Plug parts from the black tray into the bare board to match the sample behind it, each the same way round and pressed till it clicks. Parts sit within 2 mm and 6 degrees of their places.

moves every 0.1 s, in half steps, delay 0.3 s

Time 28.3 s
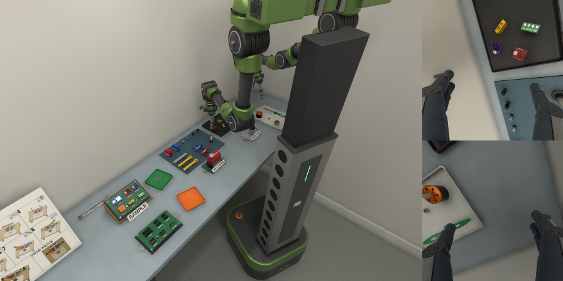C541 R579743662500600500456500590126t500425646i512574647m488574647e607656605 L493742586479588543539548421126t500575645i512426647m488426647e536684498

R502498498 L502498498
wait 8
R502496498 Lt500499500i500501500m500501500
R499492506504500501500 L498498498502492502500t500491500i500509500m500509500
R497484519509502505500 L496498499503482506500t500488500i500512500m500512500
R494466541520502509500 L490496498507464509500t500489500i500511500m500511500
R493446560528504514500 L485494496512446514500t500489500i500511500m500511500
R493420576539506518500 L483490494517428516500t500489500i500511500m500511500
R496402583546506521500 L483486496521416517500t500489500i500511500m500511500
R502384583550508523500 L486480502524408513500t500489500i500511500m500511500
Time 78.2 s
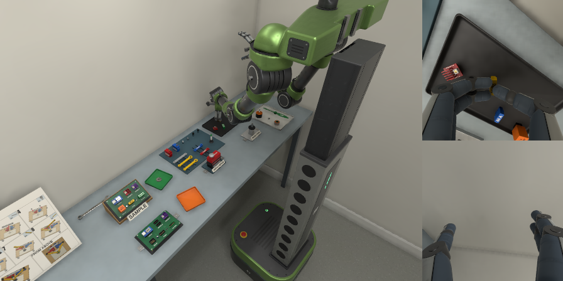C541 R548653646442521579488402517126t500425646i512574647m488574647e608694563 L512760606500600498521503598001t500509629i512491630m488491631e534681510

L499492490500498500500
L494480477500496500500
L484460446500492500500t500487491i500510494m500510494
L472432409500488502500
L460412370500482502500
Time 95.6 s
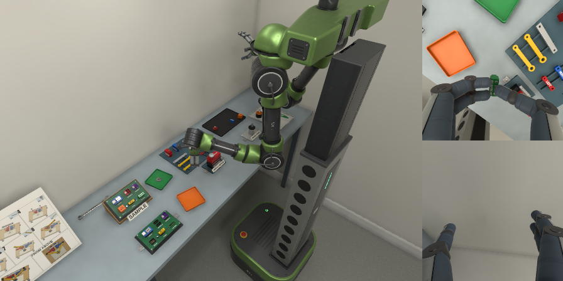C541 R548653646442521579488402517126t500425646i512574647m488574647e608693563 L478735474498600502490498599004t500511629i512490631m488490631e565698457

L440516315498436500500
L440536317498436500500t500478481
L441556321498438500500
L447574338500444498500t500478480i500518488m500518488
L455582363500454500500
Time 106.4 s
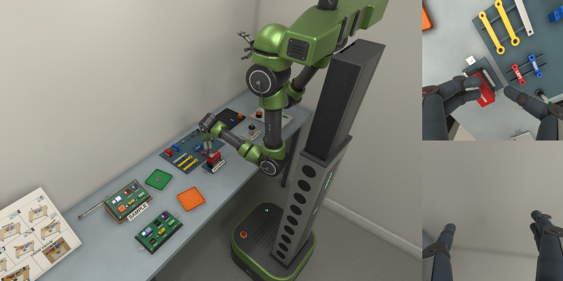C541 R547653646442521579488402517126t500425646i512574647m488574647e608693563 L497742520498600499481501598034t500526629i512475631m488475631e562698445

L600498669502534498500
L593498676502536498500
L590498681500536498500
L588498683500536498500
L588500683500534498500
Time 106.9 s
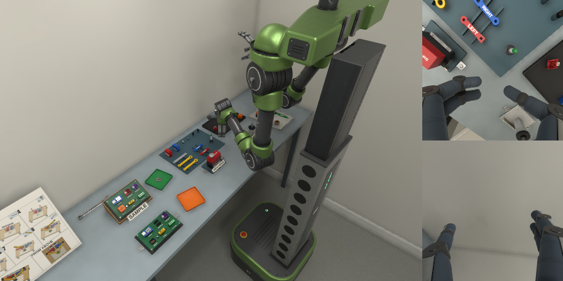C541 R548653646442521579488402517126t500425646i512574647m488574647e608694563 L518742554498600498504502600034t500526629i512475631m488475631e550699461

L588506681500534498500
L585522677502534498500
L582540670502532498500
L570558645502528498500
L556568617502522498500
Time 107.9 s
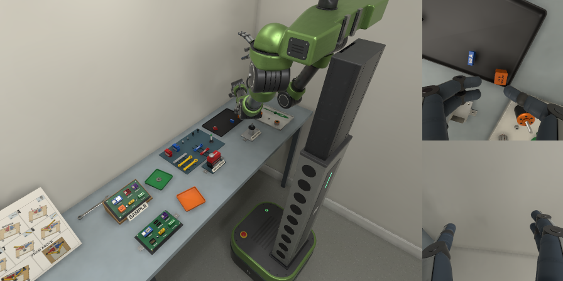C541 R548653646442521579488402517126t500425646i512574647m488574647e608694563 L548755617498600497544504590034t500526629i512475631m488475631e547675519

hold
L500498498
hold
hold
hold
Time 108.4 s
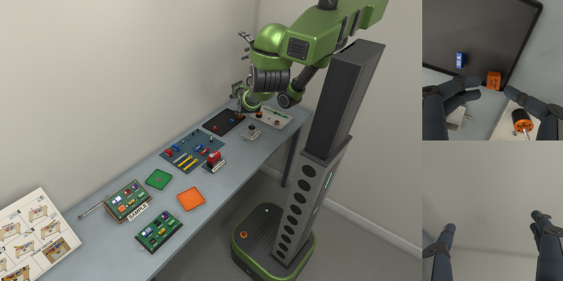C541 R548653646442521579488402517126t500425646i512574647m488574647e608694563 L548757618498600497545503589034t500526629i512475631m488475631e547674521

hold
hold
hold
L499496494
hold
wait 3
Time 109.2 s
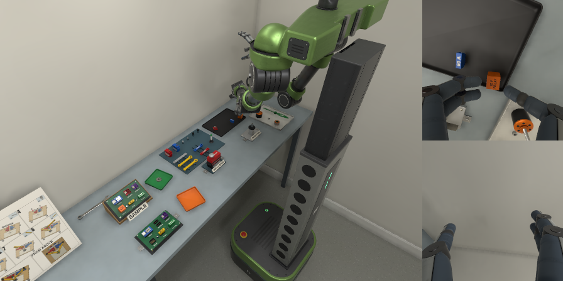C541 R548653646442521579488402517126t500425646i512574647m488574647e608694563 L548757618498600498545503589034t500526629i512475631m488475631e547675520

L499506496
L499512496
L500516498
L500516498
L502514498
L501510496
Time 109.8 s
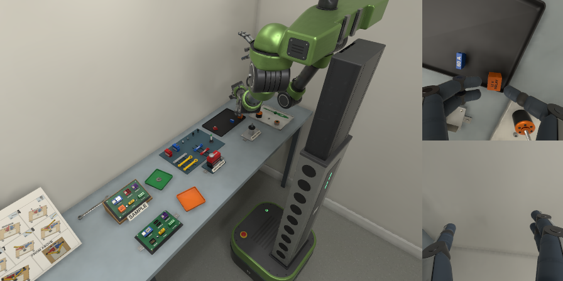C541 R548653646442521579488402517126t500425646i512574647m488574647e608694563 L548758617498600497545503589034t500526629i512475631m488475631e547674521

hold
hold
hold
Lt500496500i500504500m500504500
Lt500488500i500512500m500512500
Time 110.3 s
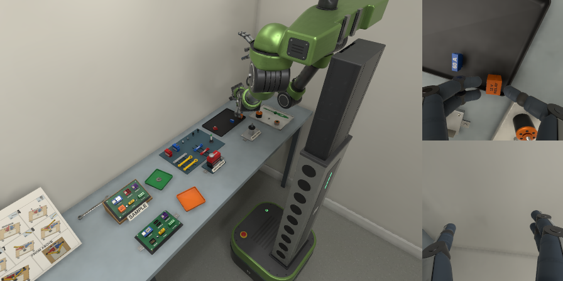C541 R548653646442521579488402517126t500425646i512574647m488574647e608694563 L548761617498600497545503589034t500526629i512475631m488475631e547673522

Lt500488500i500512500m500512500
Lt500497499i500503499m500503499
Lt500498498i500502498m500502498
L499502496500500498500t500496498i500504498m500504498
Lt500495499
L499500496t500495499m500504499
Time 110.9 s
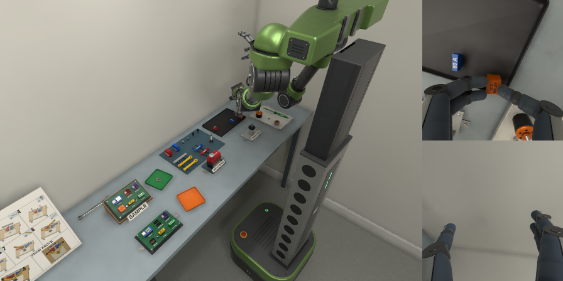C541 R548653646442521579488402517126t500425646i512574647m488574647e608694563 L548760617498600498545503589015t500516629i512484630m488484630e547673522

Lt500495498i500505499m500505499
Lt500494497i500505498m500505498
L501498494i500506498m500506498
L501496496
L501494496t500493496i500507497m500507497
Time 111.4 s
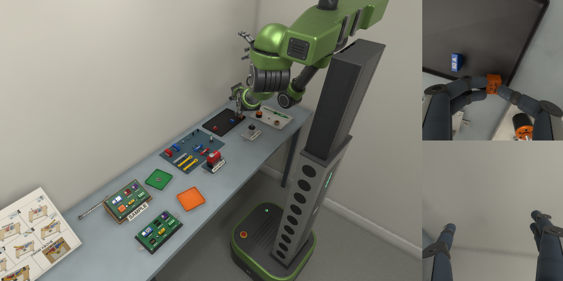C541 R548653646442521579488402517126t500425646i512574647m488574647e608694563 L548760618499600498545503589014t500515629i512484631m488484631e547672523

L499490496
L499484496t500492495i500507496m500507496
L499480496t500491495i500508496m500508496
L499480496
Lt500490494
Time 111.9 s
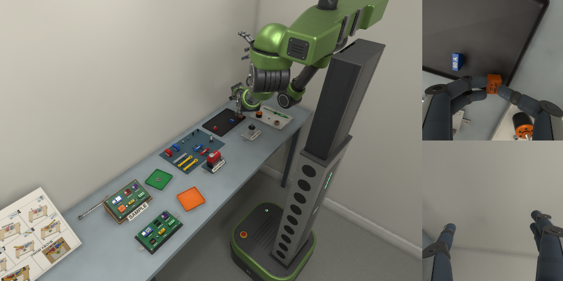C541 R548653646442521579488402517126t500425646i512574647m488574647e608694563 L548759617499600497545503589014t500515629i512484631m488484631e547673522

L500490498i500509495m500509495
hold
Lt500488493i500510495m500510495
hold
hold
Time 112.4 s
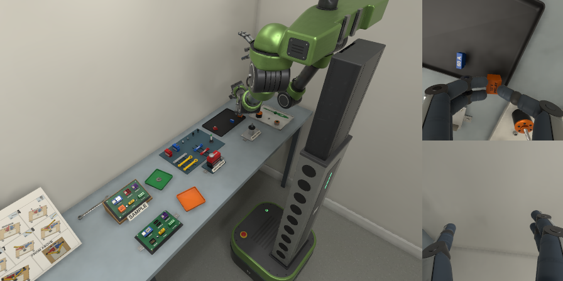C541 R548653646442521579488402517126t500425646i512574647m488574647e608694563 L548757617499600497545503589014t500516629i512485631m488485631e547674521

L493486483500504500500t500487492i500511494m500511494
L484472464500508500500
L469448432500514500500
L455428402500520500500t500486491i500512493m500512493
L438410368500528498500
L425400341500536498500t500485490i500513493m500513493
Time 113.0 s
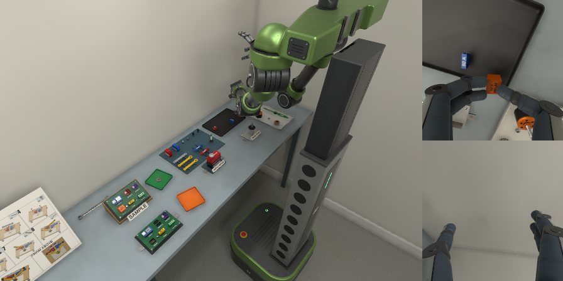C541 R548653646442521579488402517126t500425646i512574647m488574647e608694563 L546753614499600497548503588014t500515629i512484631m488485631e546679515

L417408324500540498500
L414424317500542500500t500484489i500514492m500514492
L411452315507542505500
L413476313518542511500t500483488
L413492311528542522500
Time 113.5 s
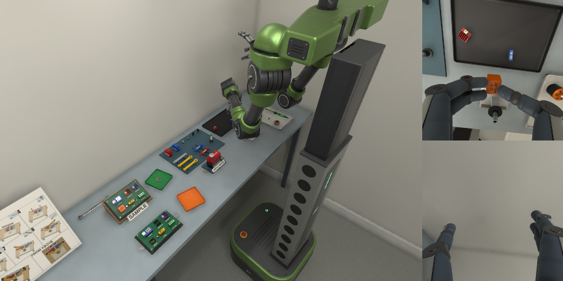C541 R548653646442521579488402517126t500425646i512574647m488574647e608694563 L532736584499600499567501574014t500516629i512485631m488485631e543694489

L415498311531542530500t500482487i500515491m500515491
L412500319528542538500
L403500329521540545500
L395502338512538551500t500481486i500516490m500516490
L387502339502536554500
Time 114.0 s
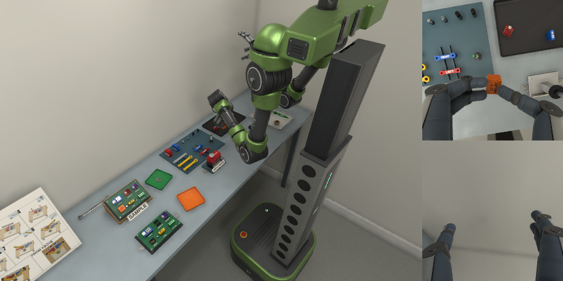C541 R548653646442521579488402517126t500425646i512574647m488574647e608694563 L514733547487597518585502552014t500515629i512484631m488485631e551700457

L382502338490532554500t500480485i500517490m500517490
L378502332480530556500
L378502324470528553500
L385502315461526548500t500479484i500518489m500518489
L398502305453524539500
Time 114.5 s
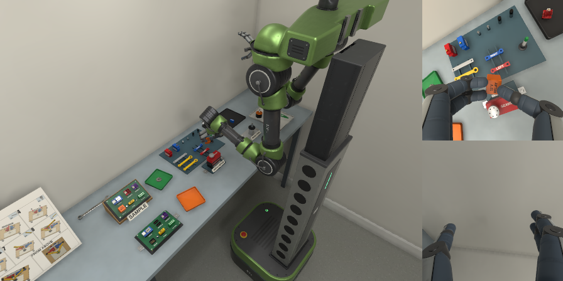C541 R548653646442521579488402517126t500425646i512574647m488574647e608693563 L490733515459587527590532530014t500515629i512484631m488485631e566698446

L411502299448522532500
L425502299445522523500
L439502299442522515500
L448502302442522505500
L452502305443522495500
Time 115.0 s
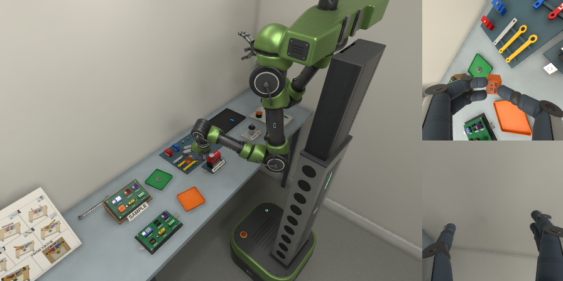C541 R548653646442521579488402517126t500425646i512574647m488574647e608693563 L469732477440579513580560501014t500515629i512485631m488485631e571697453

L451500311447524484500
L448500316451526473500
L436508318460530462500
L424518315467532452500
L416538317476532445500
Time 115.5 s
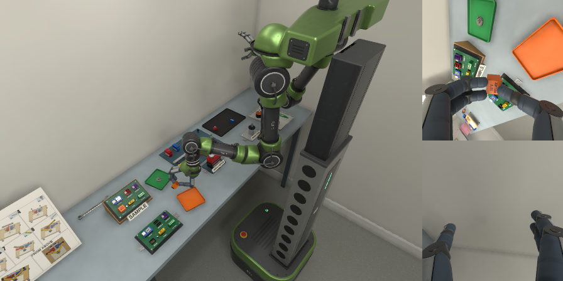C541 R548653646442521579488402517126t500425646i512574647m488574647e608693563 L459733438443582494579552466014t500515629i512485631m488485631e560699458

L412558321483534444500
L422572342494532444500
L436578368502528447500
L456566410509520450500
L474548445513512454500
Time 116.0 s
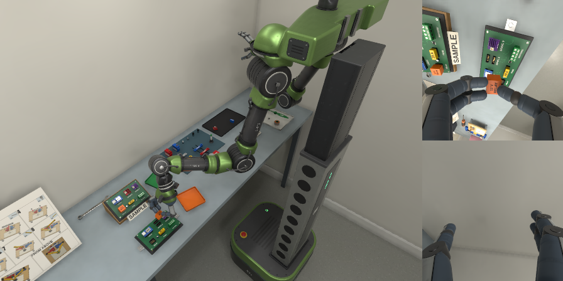C541 R547653645442521579488402517126t500425646i512574647m488574647e608694563 L443742403473596490580516442014t500515629i512485631m488485631e526696448

L488526475511506466500
L497508490507502479500
hold
hold
hold
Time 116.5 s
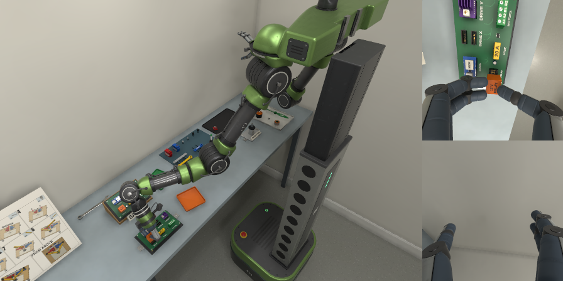C541 R547653645442521579488402517126t500425646i512574647m488574647e608694563 L438752391501600498576498435014t500515629i512484631m488485631e503684437

hold
hold
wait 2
L505498503
hold
hold
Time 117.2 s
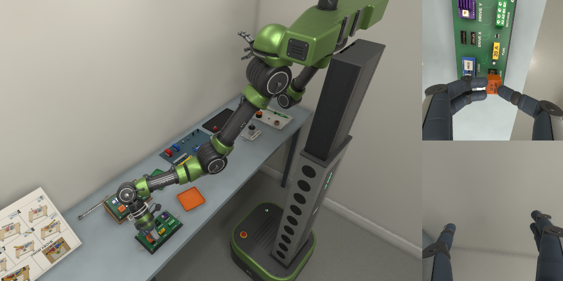C541 R547653645442521579488402517126t500425646i512574647m488574647e608694563 L438752391502600499576497435014t500515629i512484631m488485631e502683436

L504498501
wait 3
L502504502
L502510502
L502512502
L502512502
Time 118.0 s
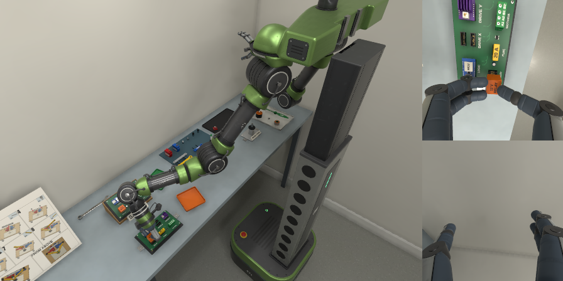C541 R547653645442521579488402517126t500425646i512574647m488574647e608694563 L438752392502600499576497435014t500515629i512484631m488485631e503683437

L502510502
L504510501
L504510501
L504512501
L504516501
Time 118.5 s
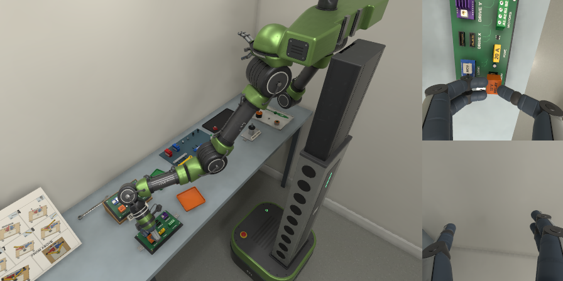C541 R547653645442521579488402517126t500425646i512574647m488574647e608694563 L438754392502600499576497435014t500515629i512485631m488485631e502683436

L504520501
L504524501
L506528501t500478483i500519489m500519489
L506532501t500477482i500519488
L507532503t500475480i500520488m500520488
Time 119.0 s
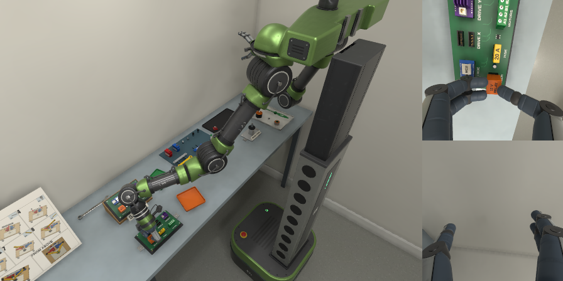C541 R548653646442521579488402517126t500425646i512574647m488574647e608693563 L438756392502600498576497435014t500516629i512485630m488485630e502683436

L506522501m500521488
L506514501t500474480i500521488
L504506501t500474479
L504500501
L504498501
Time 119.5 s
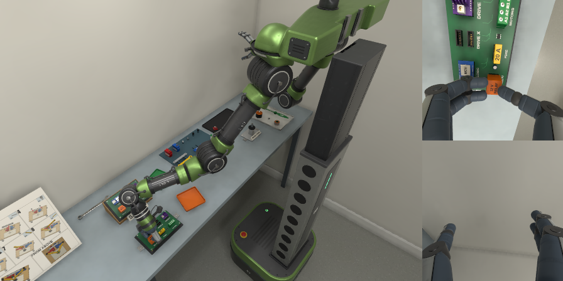C541 R548653646442521579488402517126t500425646i512574647m488574647e608694563 L438757392502600498576497435014t500516628i512485630m488485630e501682436

hold
hold
hold
L504496501t500479485i500517491m500517491
L504494499t500492496i500506498m500506498
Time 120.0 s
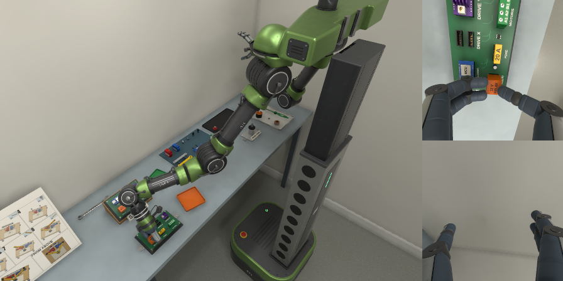C541 R547653645442521579488402517126t500425646i512574647m488574647e608694563 L438757392502600499576498435014t500516628i512485630m488485630e502683436

L504492499t500501500i500499500m500499500
L504486501t500502500i500498500m500498500
L508476515500504500500t500504500i500496500m500496500
L513466534500512502500t500507500i500493500m500493500
L527446571499524504500t500507501i500492500m500492500
L540428607497534507500t500506501
L554424646498546510500
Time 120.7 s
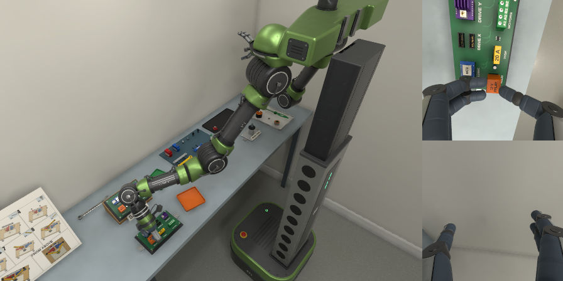C541 R547653645442521579488402517126t500425646i512574647m488574647e608694563 L439754394502600499575498434022t500520628i512481630m488481630e504685438

L564434670498554512500
L571458686500558510500
L571476690501560506500
L571492690502560502500
L569498688504562501500
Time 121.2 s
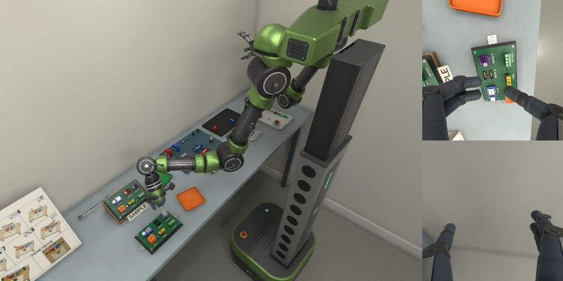C541 R547653646442521579488402517126t500425646i512574647m488574647e608694563 L448741422495600497551500414033t500526629i512475630m488475630e527696453

L569500688505562503500
L569500690505562505500
L569500690507562505500
L569500690507562503500
L569500690506562499500
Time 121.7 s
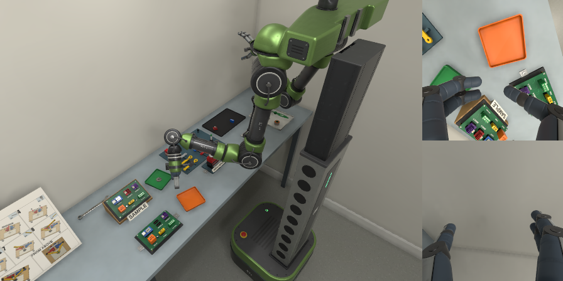C541 R547653646442521579488402517126t500425646i512574647m488574647e608694563 L461740460492600501512501401033t500526629i512475630m488475630e547699458

L569500692506562499500
L567500692506562499500
L567502692504562499500
L567500692501562496500
L567500692497562494500
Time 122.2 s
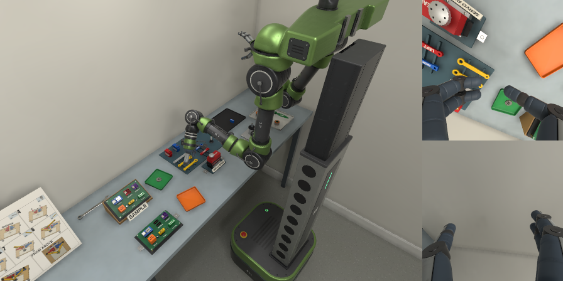C541 R548653646442521579488402517126t500425646i512574647m488574647e608694563 L475740498492599506469504405033t500526629i512475630m488475630e550699457

L568500694493562491500
L568500694491560491500
L568500694491560491500
L568500694491560493500
L569512692495562497500
